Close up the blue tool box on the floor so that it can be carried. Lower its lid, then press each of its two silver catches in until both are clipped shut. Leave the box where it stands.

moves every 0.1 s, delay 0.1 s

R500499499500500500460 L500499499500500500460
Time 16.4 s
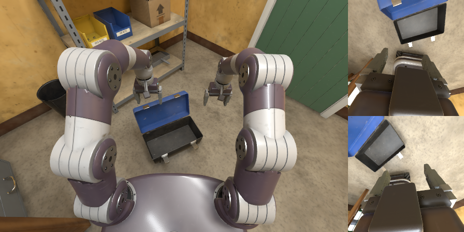C555 R554652375500600500600500501094e553557317 L472641366500600500600500501094e464549306

R496503499500502502460 L497503503501502500460
R490509498501505505460 L493508509502506501460
R483517497501508508460 L488515516504510502460
R477522496502511510460 L483521522505513502460
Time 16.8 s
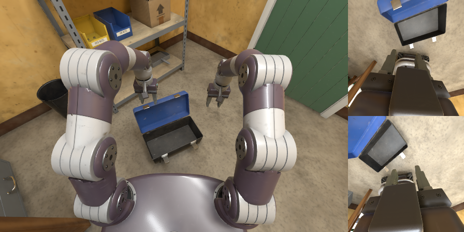C555 R552655375495600501600505496034e553558317 L470643368499600502600501495037e463550307

R474525496503513512481 L481524525505515503478
R473526496503514513500 L481525526506515503500
R473526496502513514500 L480524526507516503500
R472526495502513514500 L480524526507516503500
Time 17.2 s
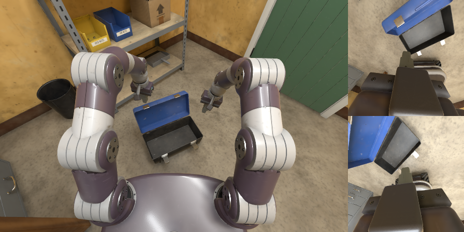C555 R540667373479598506595522478000e552561319 L462654379497599509596506474000e461556315

R473525496503514513500 L481524526506516503500
R474525496503514513500 L481524526506515503500
R474526496503513513500 L480525527507515503500
R474525497503513513500 L481524526507516503500
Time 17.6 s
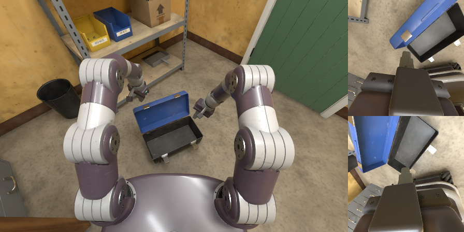C555 R530677371464593513585538463000e552568322 L455663388496598517589511456000e457565322

R473525497503514514500 L481524526507516503500
R474525497503514514500 L481524526507516503500
R475524497503513513500 L481524526506516503500
R474525497503513513500 L481524527506516503500
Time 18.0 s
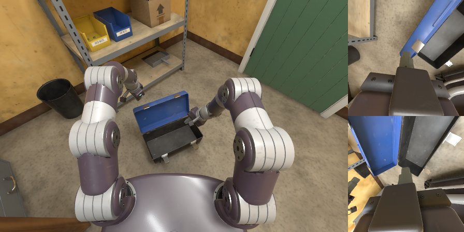C555 R518689369450583525565555448000e549579323 L446675401497596527574520436000e453576329

R474525497503514514500 L482525527507516503500
R475524497503514514500 L482524526507515503500
R479521497503512512500 L484520523506513502500
R483517498502509509500 L487516518505511502500
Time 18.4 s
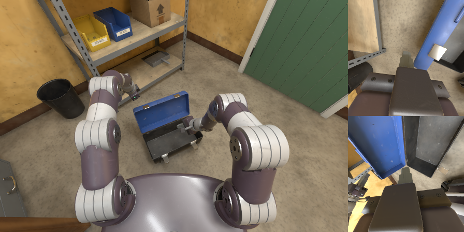C555 R507700368441571538542567439000e545593321 L438686412500594535557529423000e447590335

R490510499502506506500 L492510511504507502500
R495503499 L496504505502503501500
L499499501501501500500
L500498500
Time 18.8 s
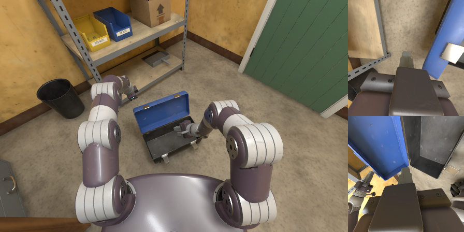C555 R503704367439567543533571437000e543600320 L435690416502592538549532419000e444598336

hold
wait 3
R500498500 L501498499
hold
hold
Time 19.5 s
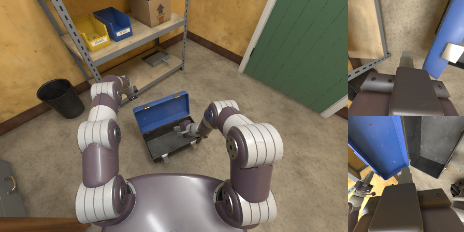C555 R503704367439566543533571438000e543600320 L435689416502592539549533419000e444597336

hold
R500499500499501500500 L501515499
R500499501 L502530498
R499499504 L503535495
R497499507 L504528491
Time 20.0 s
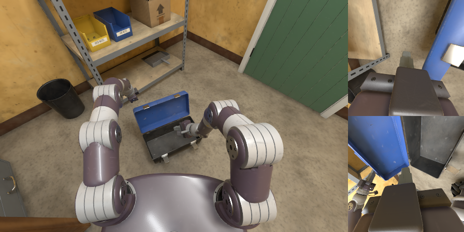C555 R503704368439567543532570437000e543600320 L435696415502592539549533419000e444602337

R496499509 L507514486
R495499510 L509500482
R495499511 L511489477499500500500
R495498512 L514484471497500499500
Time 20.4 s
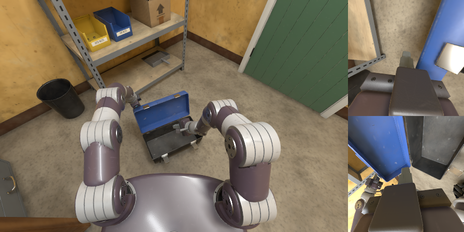C555 R502704371439567543532570437000e542601321 L438704411502592539549533419000e445603337

R496499508 L517482464495501499500
R497498506 L520484460493501499500
L521487457492501499500
L522491457492501499500
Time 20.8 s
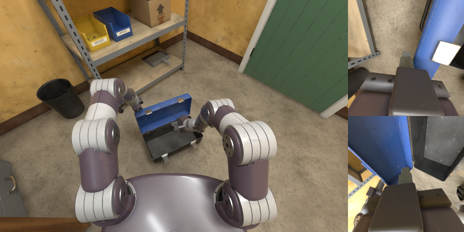C555 R500704375439567543532570437000e540602323 L445697396503594534549528417000e449589332

L529497459492501499500
R501501498 L536502464492501499500
R505508489 L540507470492501499500
R510516479 L542510475493501499500
